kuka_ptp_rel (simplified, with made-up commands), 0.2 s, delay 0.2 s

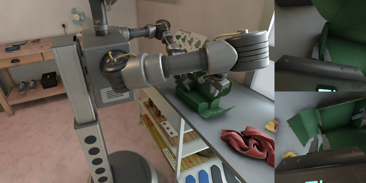R joints 107 32 -113 107 -54 2 -23, 556 -164 141, 20 26 -94, -15 96 23, 15. L joints 92 6 -119 103 -69 -35 13, 559 88 28, 53 5 -84, 10 -100 0, 10. Torso joints 726. Base. Camera -10 -798 654, 20 83 -53, 96 -28 -7

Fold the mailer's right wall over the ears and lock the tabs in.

R: PTP_REL {A1 -2.62, A2 2.02, A3 -4.33, A4 -7.84, A5 2.16, A6 6.92, A7 -8.53}
R: GRIP(11.8)
L: PTP_REL {A1 0.19, A2 0.12, A3 0.07, A4 0.33, A5 -0.15, A6 0.03, A7 0.21}
L: GRIP(9.6)
SET_torso({t1 -1.5})
